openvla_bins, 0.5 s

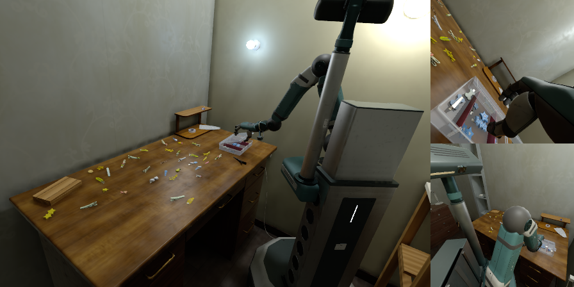R 152 -40 1381, -29 60 74, -75 -63 22, 50, tips 15 14 124, 21 79 125, 4 79 125. Base. Camera 1342, 8 -91 -41

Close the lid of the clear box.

134 145 131 130 130 127 133 128 128 128 128 128 128 128 128 128 128 128 128
